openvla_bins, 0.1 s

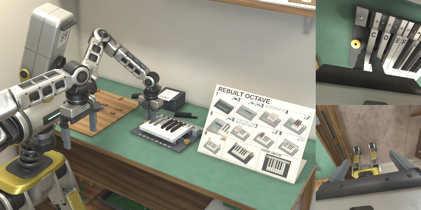R -235 95 1321, -2 89 46, -51 38 -77, 110. L -34 73 2019, -2 89 46, 80 29 -53, 18. Base. Camera 1033, 2 -89 -46

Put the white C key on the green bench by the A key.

128 128 128 128 128 128 255 128 128 128 128 128 128 0 128 128 128
